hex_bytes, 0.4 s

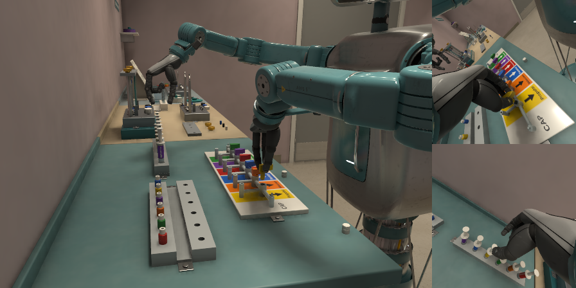R -162 141 1017, 5 97 -24, -98 0 -20, 21, tips 15 22 124, 15 72 125, 6 44 74. L 109 249 737, 0 100 0, 20 0 -98, 7, tips 15 -36 124, 23 -57 125, 7 -58 125. Base. Camera 335, 0 26 96, 100 0 0

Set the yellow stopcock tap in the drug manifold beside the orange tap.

800800800800800800C6D80080080080080080080080080080181686E8007FE7D0FFF800800800800800800800800800800800800
